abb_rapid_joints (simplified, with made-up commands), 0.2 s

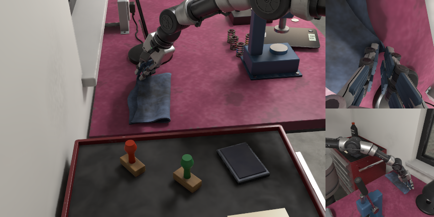R joints 50 84 36 4 27 92, 544 -602 854, 37 -38 -85, 46 -72 52, 12. Torso joints 124. Camera 633 531 1519, -10 -80 -59, -99 16 -4
MoveAbsJ [50.2,84.2,36.5,4.4,27.4,92.4], v10, fine, tool0;
g_MoveTo 12.2;
Set_torso [124.3];

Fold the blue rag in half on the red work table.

MoveAbsJ [50.2,84.0,34.5,4.2,29.6,92.6], v60, fine, tool0;
g_MoveTo 52.2;
